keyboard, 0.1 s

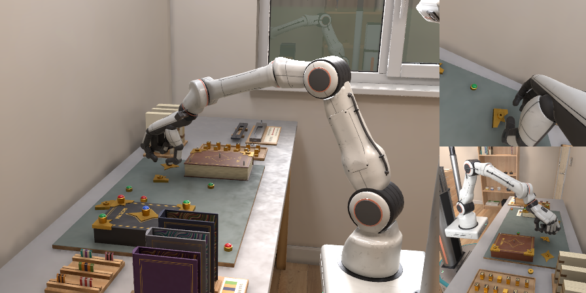R -188 556 1587, -5 100 2, -88 -5 47, 18, tips 25 39 155, 24 94 157, 9 62 106, -14 57 94, -30 56 84. Base. Camera 1423, 0 30 95, 100 -1 0

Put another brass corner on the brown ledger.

> a1 f6 s2 e1
